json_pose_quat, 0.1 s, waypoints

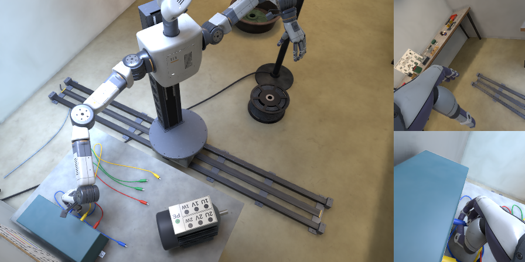R 420 -765 51, 12 -28 -95, -92 -40 0, 1, tips 14 36 105, 19 58 108, 7 45 62, -10 43 56, -22 42 51. L 427 405 387, 0 0 -100, -100 0 0, 96, tips 15 12 123, 21 -106 124, 4 -106 125, -13 -107 122, -28 -104 102. Base. Camera 1029 -493 1289, -44 29 -85, 55 83 -1
{"right": {"position": [0.420, -0.765, 0.051], "rotation": [0.084, 0.825, -0.543, 0.131], "gripper": 0.001, "thumb": [0.014, 0.036, 0.105], "index": [0.019, 0.058, 0.108], "middle": [0.007, 0.045, 0.062], "ring": [-0.010, 0.043, 0.056], "little": [-0.022, 0.042, 0.051]}, "left": {"position": [0.427, 0.405, 0.387], "rotation": [0.000, 0.707, -0.707, 0.002], "gripper": 0.096, "thumb": [0.015, 0.012, 0.123], "index": [0.021, -0.106, 0.124], "middle": [0.004, -0.106, 0.125], "ring": [-0.013, -0.107, 0.122], "little": [-0.028, -0.104, 0.102]}, "base": [0.000, 0.000, 0.000]}

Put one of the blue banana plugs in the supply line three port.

{"right": {"position": [0.426, -0.774, 0.049], "rotation": [0.082, 0.825, -0.543, 0.132], "gripper": 0.000, "thumb": [0.019, 0.050, 0.097], "index": [0.022, 0.042, 0.098], "middle": [0.007, 0.045, 0.063], "little": [-0.022, 0.041, 0.052]}, "left": {"position": [0.429, 0.401, 0.387], "rotation": [0.000, 0.707, -0.707, 0.000]}}
